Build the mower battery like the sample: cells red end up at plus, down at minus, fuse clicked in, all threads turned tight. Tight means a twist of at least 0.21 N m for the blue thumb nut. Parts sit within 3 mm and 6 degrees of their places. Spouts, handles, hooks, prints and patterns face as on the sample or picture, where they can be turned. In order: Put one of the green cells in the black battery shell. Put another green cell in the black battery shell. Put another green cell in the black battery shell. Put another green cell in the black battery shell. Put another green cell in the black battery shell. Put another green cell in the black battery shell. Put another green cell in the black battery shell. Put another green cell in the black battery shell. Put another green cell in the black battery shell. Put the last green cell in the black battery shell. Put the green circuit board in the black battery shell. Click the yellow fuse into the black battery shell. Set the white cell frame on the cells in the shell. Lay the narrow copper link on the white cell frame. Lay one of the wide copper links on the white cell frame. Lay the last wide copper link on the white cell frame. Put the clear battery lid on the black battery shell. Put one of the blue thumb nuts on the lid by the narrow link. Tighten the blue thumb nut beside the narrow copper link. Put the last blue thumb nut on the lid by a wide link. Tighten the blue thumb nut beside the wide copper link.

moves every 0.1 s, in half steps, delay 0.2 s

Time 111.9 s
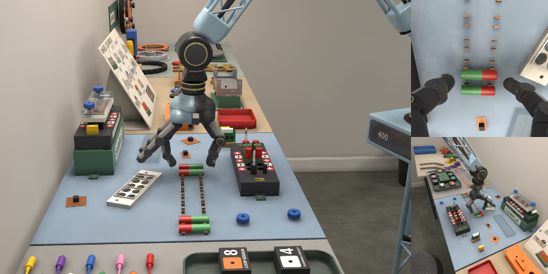C520 R490628553497600500400497495075t500450676i530625657m500548678r470623658e569473560

R500524502
R500526500
R500522500
R500516500t500502500m500498500
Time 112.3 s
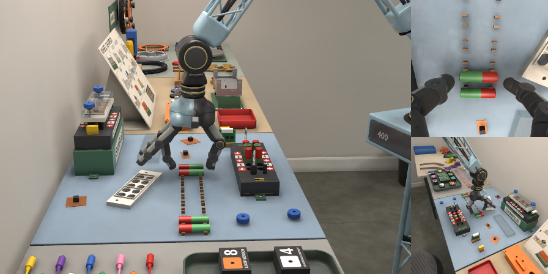C520 R490631553497600500400497496075t500450676i530625657m500548678r470623658e567474560

R500510502t500505500m500495500
hold
Rt500505501m500495500
Rt500505500m500495500
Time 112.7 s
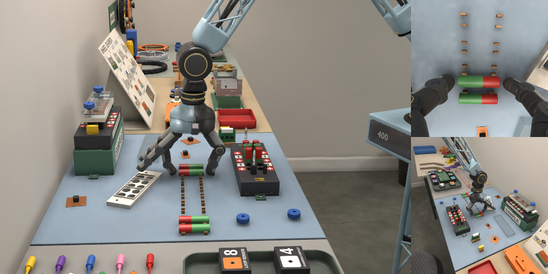C520 R490635553497600500400497496073t500450676i530625657m500546678r470623658e565476560

Rt500505500m500495500
Rt500505500m500495500
Rt500505500m500494500
Rt500502500i500499501m500497499r500501499
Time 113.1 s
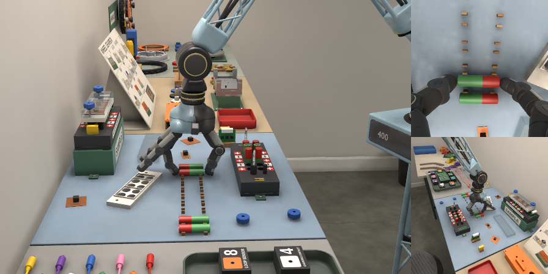C520 R490635553497600500400497496064t500454676i530625657m500541678r470623658e565476560

Rt500504500i500495504m500494499r500498502
R500500500i500493506r500495504
R500492500t500505500i500493506m500494499r500494505
R502478498i500492506r500495504
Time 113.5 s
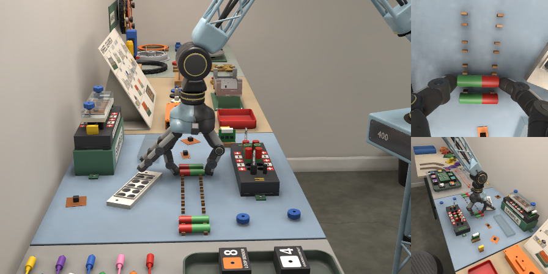C520 R490635553497600500400497496062t500454676i530624658m500539678r470622659e565476560

R505448495t500505499i500493505m500494499r500498502
R510420491
R519394485i500494504
R530384477i500494504
